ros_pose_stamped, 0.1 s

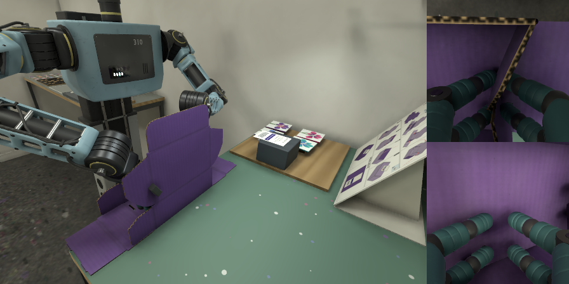R 438 -147 20, -1 50 -87, -2 87 50, 13, tips 18 -12 128, 19 17 130, -19 17 130, -19 -12 129. L 414 -17 26, 0 -7 -100, -2 100 -7, 0, tips 18 7 131, 19 -8 131, -19 -6 130, -19 9 131. Base. Camera 803 -405 416, -55 70 -45, 77 63 3
right_pose: {position: {x: 0.4376, y: -0.1472, z: 0.0199}, orientation: {x: 0.013, y: -0.966, z: -0.258, w: 0.001}}
right_gripper: {position: 0.0130}
right_thumb: {thumb_x: 0.0185, thumb_y: -0.0121, thumb_z: 0.1284}
right_index: {index_x: 0.0186, index_y: 0.0172, index_z: 0.1304}
right_middle: {middle_x: -0.0186, middle_y: 0.0172, middle_z: 0.1304}
right_ring: {ring_x: -0.0186, ring_y: -0.0120, ring_z: 0.1286}
left_pose: {position: {x: 0.4143, y: -0.0171, z: 0.0258}, orientation: {x: -0.008, y: 0.999, z: -0.035, w: 0.000}}
left_gripper: {position: 0.0000}
left_thumb: {thumb_x: 0.0182, thumb_y: 0.0070, thumb_z: 0.1306}
left_index: {index_x: 0.0186, index_y: -0.0082, index_z: 0.1309}
left_middle: {middle_x: -0.0186, middle_y: -0.0062, middle_z: 0.1299}
left_ring: {ring_x: -0.0186, ring_y: 0.0088, ring_z: 0.1311}
base: {forward: 0.0000, left: 0.0000, turn_left: 0.000}

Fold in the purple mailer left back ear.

right_pose: {position: {x: 0.4367, y: -0.1472, z: 0.0159}, orientation: {x: 0.013, y: -0.966, z: -0.259, w: 0.002}}
right_gripper: {position: 0.0184}
right_thumb: {thumb_x: 0.0185, thumb_y: -0.0173, thumb_z: 0.1304}
right_index: {index_x: 0.0186, index_y: 0.0173, index_z: 0.1304}
right_middle: {middle_x: -0.0186, middle_y: 0.0173, middle_z: 0.1303}
right_ring: {ring_x: -0.0186, ring_y: -0.0173, ring_z: 0.1306}
left_pose: {position: {x: 0.4137, y: -0.0190, z: 0.0108}, orientation: {x: -0.007, y: 0.999, z: -0.034, w: -0.001}}
left_thumb: {thumb_x: 0.0187, thumb_y: 0.0020, thumb_z: 0.1286}
left_index: {index_x: 0.0186, index_y: 0.0018, index_z: 0.1267}
left_middle: {middle_x: -0.0186, middle_y: 0.0014, middle_z: 0.1267}
left_ring: {ring_x: -0.0186, ring_y: -0.0015, ring_z: 0.1271}
base: {forward: 0.0000, left: -0.0001, turn_left: -0.001}
